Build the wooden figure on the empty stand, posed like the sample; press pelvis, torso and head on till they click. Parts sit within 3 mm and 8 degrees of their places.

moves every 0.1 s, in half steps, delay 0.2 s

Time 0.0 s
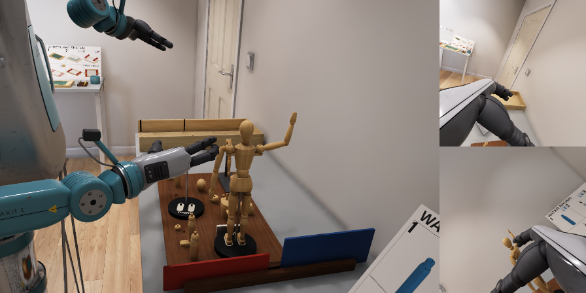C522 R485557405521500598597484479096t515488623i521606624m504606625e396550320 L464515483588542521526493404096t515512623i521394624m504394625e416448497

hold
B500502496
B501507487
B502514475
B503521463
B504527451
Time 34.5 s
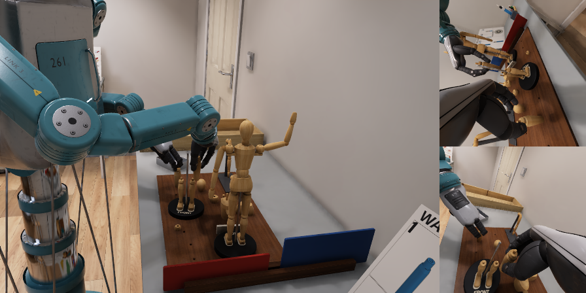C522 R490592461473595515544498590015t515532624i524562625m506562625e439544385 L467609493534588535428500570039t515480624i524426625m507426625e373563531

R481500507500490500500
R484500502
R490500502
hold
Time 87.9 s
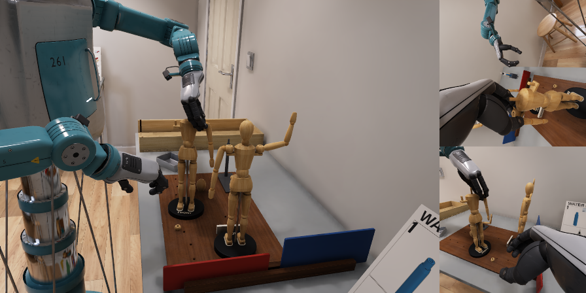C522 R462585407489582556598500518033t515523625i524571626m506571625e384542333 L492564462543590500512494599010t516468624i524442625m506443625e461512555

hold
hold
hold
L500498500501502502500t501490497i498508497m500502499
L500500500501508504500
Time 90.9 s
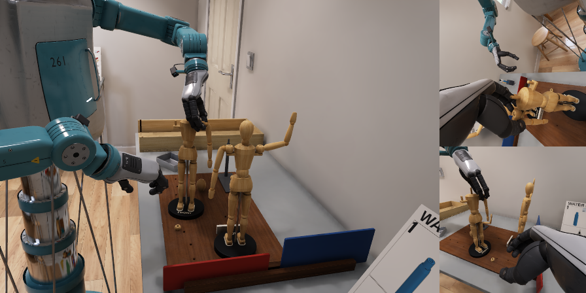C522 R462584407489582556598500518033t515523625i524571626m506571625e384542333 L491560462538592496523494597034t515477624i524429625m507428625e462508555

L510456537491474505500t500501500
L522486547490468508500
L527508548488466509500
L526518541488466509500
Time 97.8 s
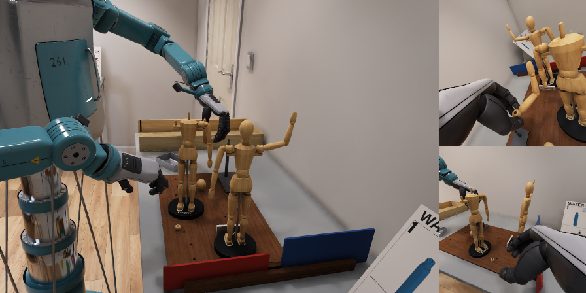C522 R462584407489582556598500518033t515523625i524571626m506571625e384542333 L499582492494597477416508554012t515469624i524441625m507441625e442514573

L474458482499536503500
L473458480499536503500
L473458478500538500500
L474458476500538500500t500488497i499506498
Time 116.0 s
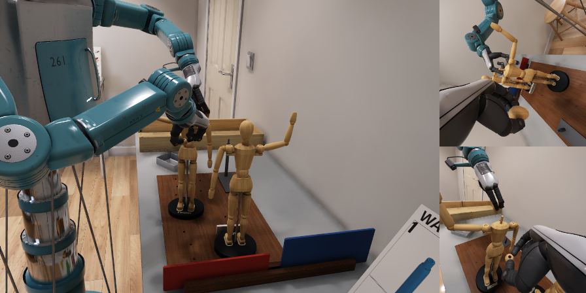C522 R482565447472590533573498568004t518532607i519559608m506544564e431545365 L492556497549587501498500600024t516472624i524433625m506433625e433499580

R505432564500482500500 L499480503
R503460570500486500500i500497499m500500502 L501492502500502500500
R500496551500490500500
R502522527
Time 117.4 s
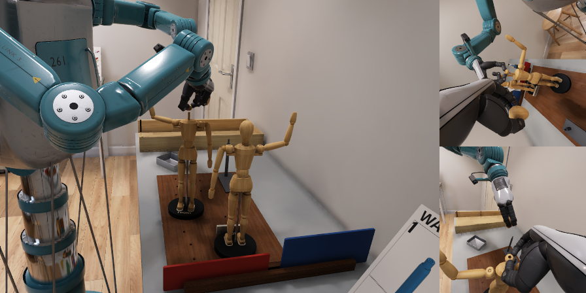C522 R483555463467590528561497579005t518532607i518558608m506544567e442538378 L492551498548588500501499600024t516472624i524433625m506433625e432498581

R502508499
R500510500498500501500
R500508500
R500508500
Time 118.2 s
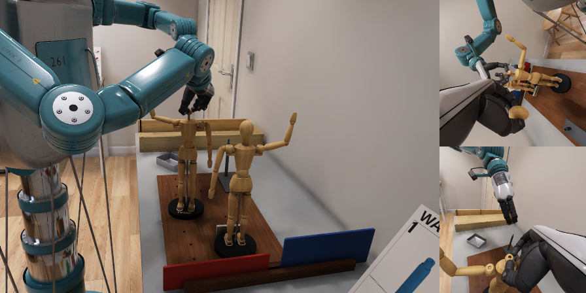C522 R483558463466590528561498579005t518532607i518558608m506544567e441539379 L492551498548588500501499600024t516472624i524433625m506433625e432498581

R500504500
R500508500
R500510500
R500510500
R500510500
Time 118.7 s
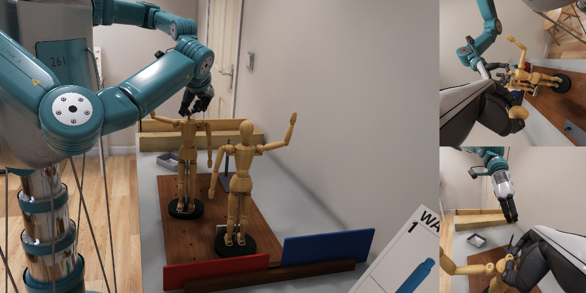C522 R483559463466590528561498579005t518532607i518558608m506544567e441540379 L492551498548588500501499600024t516472624i524433625m506433625e432498581

R500510500
R500510500502500499500
R500510500
hold
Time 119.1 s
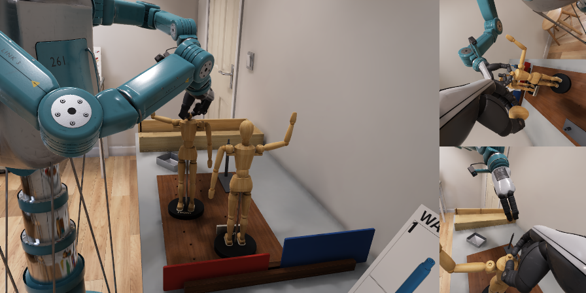C522 R483561463467590528561498579005t518532607i518558608m506544567e440541379 L492551498548588500501499600024t516472624i524433625m506433625e432498581

hold
hold
Ri500499499 Lt501488497i499507498m500506498
Rt500500501i500499500
Rt500499500i500501500 Lt501487496
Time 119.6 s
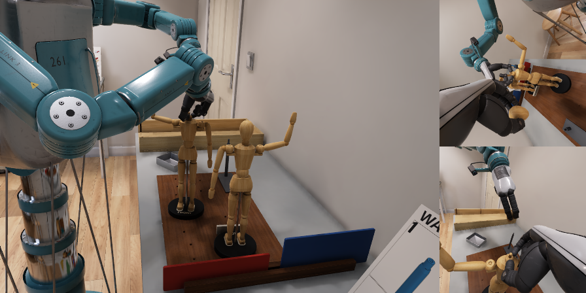C522 R483562463467590528561497579005t518532606i518558608m506544567e440541379 L492551498548588500501499600024t516472624i524433625m506433625e432498581

Rt500498500i500502500
Rt500497500i500503500
Rt499495500i499507500m500500501
Rt499494501i499508500m500499504
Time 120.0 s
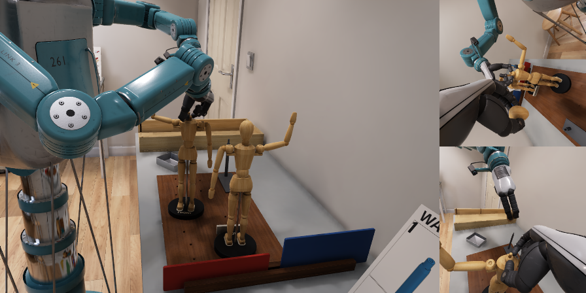C522 R483562463467590528561498579007t518530607i518560608m506544567e440541379 L492551498548588500501499600024t516472624i524433625m506433625e432498581

Rt499498500m500499505
Rm500500505
hold
R503492497
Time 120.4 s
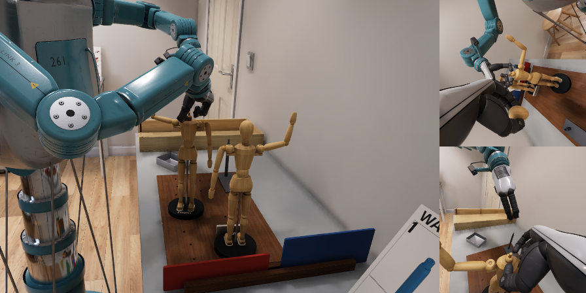C522 R483562463467590528561497579015t517526607i517568608m506543572e440541379 L492551498548588500501499600024t516472624i524433625m506433625e432498581

R508478493m500500501
R512466487500504500500
R512462481498510501500
R502472467498516501500t500498500i500501500 L497496486
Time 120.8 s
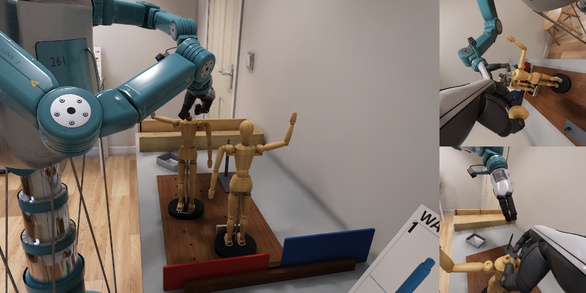C522 R485558462467590529562497579015t517526607i517568608m506544574e441539378 L492551498548588500501499600024t516472624i524433625m506433625e432498581

R488490451497526499500 L493486464500504500500
R478508442497532499500 L488476440498508501500
R477516445497534499500i500501499e458520441 L485466422499514503500e558490467
R475518450496534501500 L482466413498518501500e567486457
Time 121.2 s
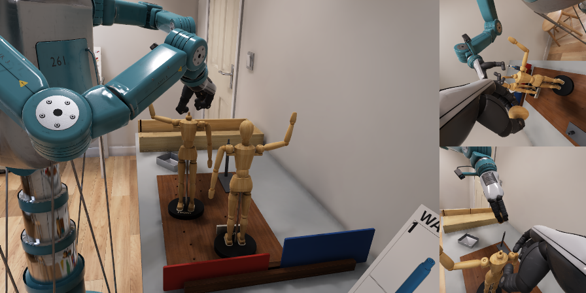C522 R483555452473591533575498566017t517524607i517569608m506544574e436541369 L490548491548588498504500600024t516472624i524433625m506433625e437498578

R476518454496532501500 L477472410497518499500
R476520454497532499500 L472482414497516499500
R474522454497534499500 L473490423497514499500
R472522455496534501500 L480504441497510499500
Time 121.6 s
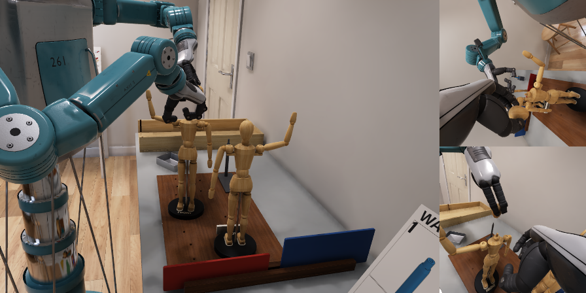C522 R478559442482591536589499546017t517524607i517570607m506544574e427545358 L485543472547588491516501599024t516472624i524433625m506433625e451496569

R472524455496534501500 L488518468
R473526457497530499500 L496524489500502500500
R474526459497526499500 L497518497500502500500
R477524462496522500500 L500510500
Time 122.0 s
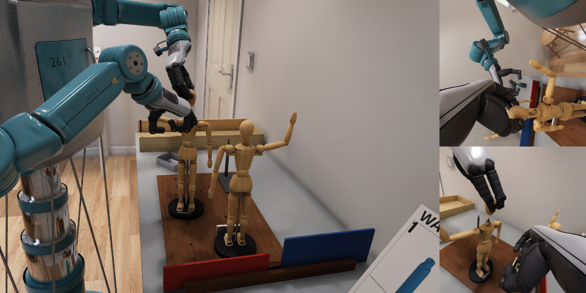C522 R473564432492592538597500522017t517524607i517570607m506544574e415549352 L482545463547588488521502598024t516472624i524433625m506433625e457499563

R482520470498516501500
R490512480498508501500
hold
L500500500
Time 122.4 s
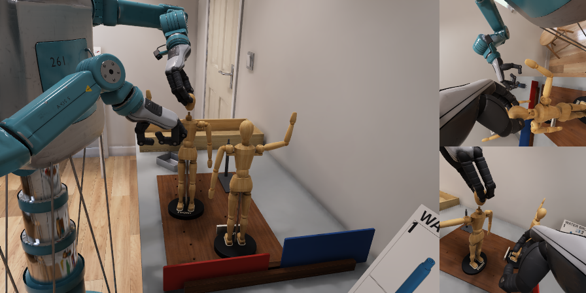C522 R469568425496593537599500510017t517524607i517570607m506544574e408550348 L482547463547587488521502598024t516472624i524433625m506433625e456499563

R499500503500500500500
hold
hold
R500500500 L498502501
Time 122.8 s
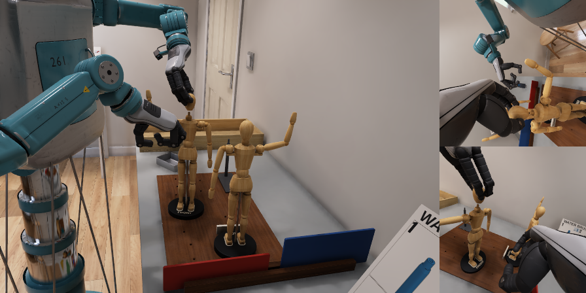C522 R469568425496593537600500510017t517524607i517570607m506544574e408550348 L482547463547587488521502598024t516472624i524433625m506433625e456499563

hold
L498504501
L498508501498500501500
L499510503
L501512502498500501500
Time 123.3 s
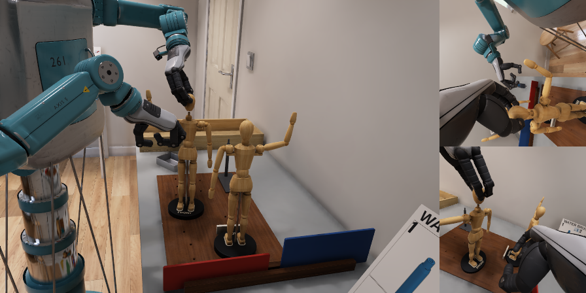C522 R469568425496593537600500510017t517524607i517570607m506544574e408550348 L482548463547588488521502598024t516472624i524433625m506433625e456500563

L500512500499500503500
L500510500499500503500
L500508500
hold
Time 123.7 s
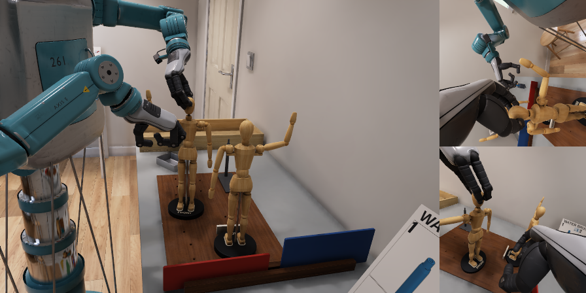C522 R469568425496593537600500510017t517524607i517570607m506544574e408550348 L482550464546588487521503598024t516472624i524433625m506433625e456501563

hold
Lt502484496i499509498m500508498
L500506500t503471489i498516495m499514494
L500510500t505459481i497522492m499520491
L500512500t505459480m499520491
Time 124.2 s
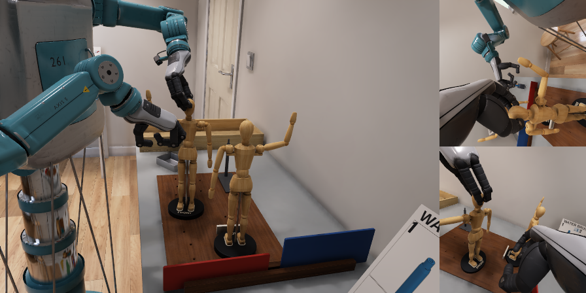C522 R469568425496593537600500510017t517524607i517570607m506544574e408550348 L482550464546588486521504598023t516472624i524433625m506433625e456501563

L501516502t506459480
L501520502i496521492
L501522502501500502500
L501524502
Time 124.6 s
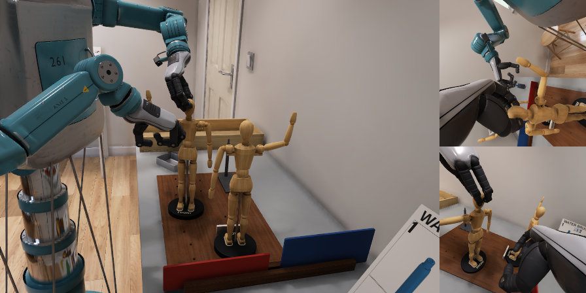C522 R469568426496593537600500510017t517524607i517570607m506544574e408550348 L482551463546588486522504598021t514470624i525435625m505433624e455502564

L503524501
L503524501
hold
hold
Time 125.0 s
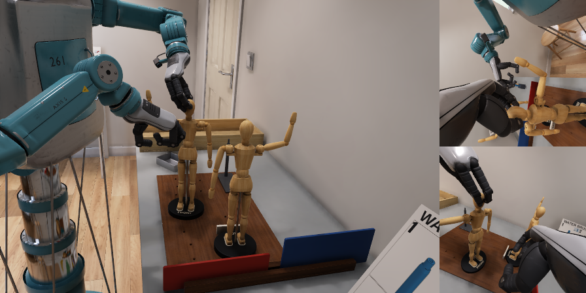C522 R468568426496593537600500510017t517524607i517570607m506544574e408550348 L482552463547587485522505597021t513470624i523435625m505434624e455503564

L501510502
L501496502t505468486i498515495m501515494
L503496501t501488497i499505499m500505499
Lt499500500i499500500m499500500
L500498500t499501500i499499500m500499500
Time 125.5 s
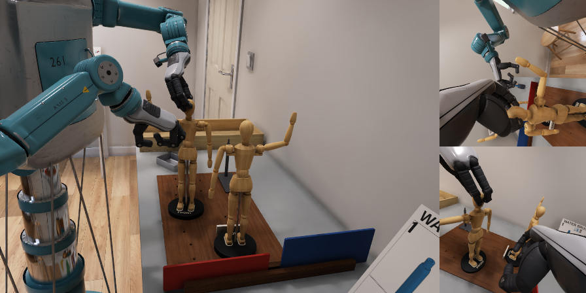C522 R469568425496593537600500510017t517524607i517570607m506544574e408550348 L482551463545588486522505598022t514471624i524435625m505433624e455502564

Lt499501500i500499500m500498500
Lt500501499i500498499
Lt500506499i500495500m500494500
Lt501510499i500491500m501492500
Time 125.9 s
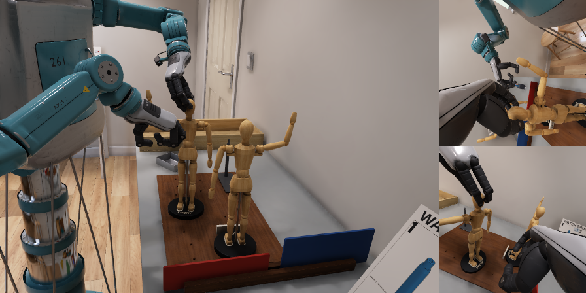C522 R469568425496593537600500510017t517524607i517570607m506544574e408550348 L482551464545588486521504598027t514474624i524432625m504431625e455502564

Lt501507500m502494500
Lt501503501i500498501m502499501
L498498501t501500501
L492486501i500501500
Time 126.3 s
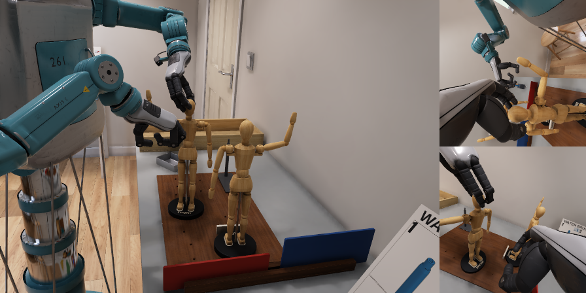C522 R469568425496593537600500510017t517524607i517570607m506544574e408550348 L482551464546588486521504598043t514482624i524424625m506424625e455502564

L484472504t500502500i500498500m500497500
L483458511500498500500t500503500i500496500
L486450520501496502500i500497500e483470522
L503456546500496506500e463468533
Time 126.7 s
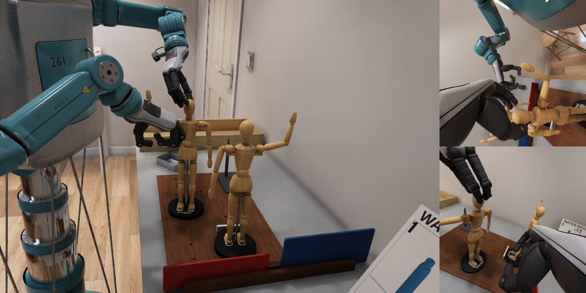C522 R469568425496593537600500510017t517524607i517570607m506544574e408550348 L479545465546588486521504598045t515483624i524423626m506423625e454499565

L521470573501496508500t500502500i500498500m500498500
L533486586500492504500t500507500i500493500m500493500
L531500587500488500500t500512500i500488500m500488500
L521508578500486496500
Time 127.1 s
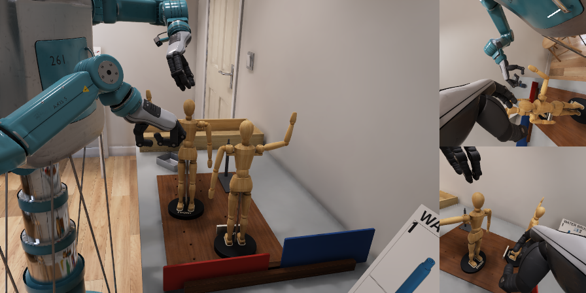C522 R469568426496593537599500510017t517524607i517570607m506544574e407550348 L482538478543590488517505598052t515487625i524419626m506419625e443495574

L509512569502488493500
L501512553500492496500
L499510537501494497500
L501506519
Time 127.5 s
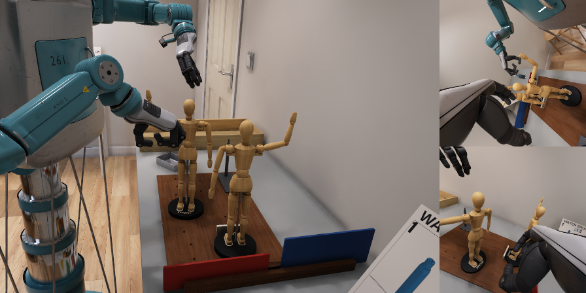C522 R469568426496593537599500510017t517524607i517570607m506544574e407550348 L485541494547588492508505600072t515497624i524410626m506410625e430495582

hold
L500502500501500502500
hold
L500500500
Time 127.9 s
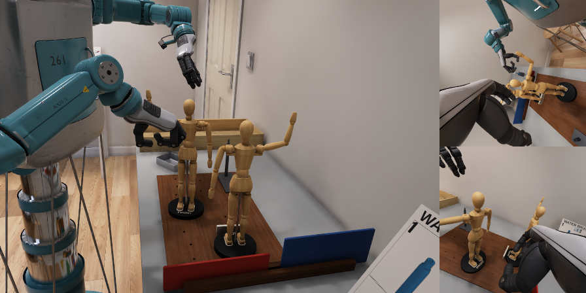C522 R469568425496593537600500510017t517524607i517570607m506544574e407550348 L485541496547588493507504600072t515497624i524410626m506410625e428495582

hold
hold
hold
hold
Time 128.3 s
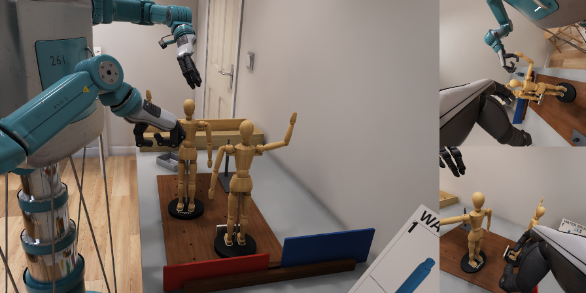C522 R469568425496593537600500510017t517524607i517570607m506544574e407550348 L485541496547588493507504600072t515497624i524410626m506410625e428495582

hold
hold
hold
hold
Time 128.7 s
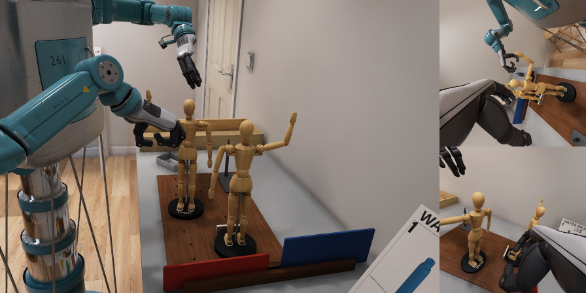C522 R469568425496593537600500510017t517524607i517570607m506544574e407550348 L485541496547588493507504600072t515497624i524410626m506410625e428495582

done
